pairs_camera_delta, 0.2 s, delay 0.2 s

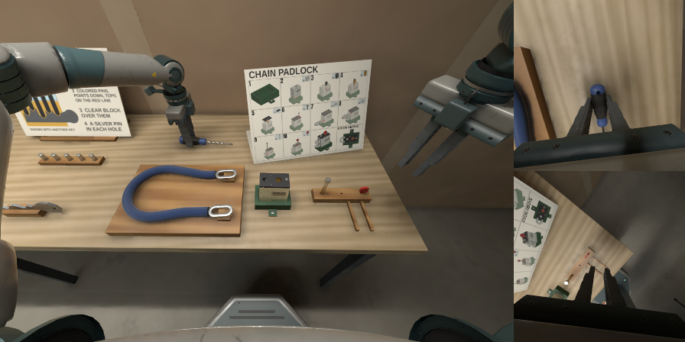R 338 -11 420, 0 64 77, 49 67 -56, 22. L -255 -118 749, -1 64 77, 2 -76 64, 33. Base. Head 0 50. Camera 518, 0 -64 -77

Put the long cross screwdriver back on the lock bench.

R: position x=+0 y=+0 z=+0 | L: position x=+5 y=-41 z=+23 rotation rx=-0.2 ry=+23.6 rz=+27.5 grip=-32
